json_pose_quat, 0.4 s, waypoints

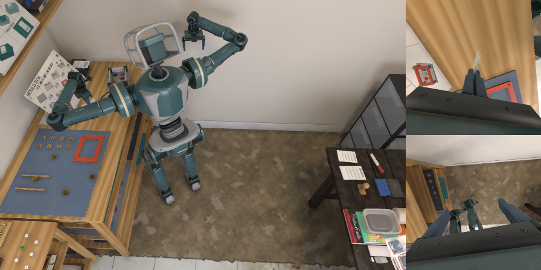R 331 -357 287, 1 1 -100, -39 -92 -1, 110. L 365 374 134, -1 0 -100, -94 -35 1, 3. Base. Camera -1000 332 1402, 51 -29 -81, -49 -87 0
{"right": {"position": [0.331, -0.357, 0.287], "rotation": [0.004, -0.980, 0.199, -0.005], "gripper": 0.110}, "left": {"position": [0.365, 0.374, 0.134], "rotation": [0.004, 0.820, -0.572, -0.001], "gripper": 0.003}, "base": [0.000, 0.000, 0.000]}

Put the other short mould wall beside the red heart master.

{"left": {"position": [0.460, 0.248, 0.134], "rotation": [0.003, 0.683, -0.730, 0.001], "gripper": 0.000}}
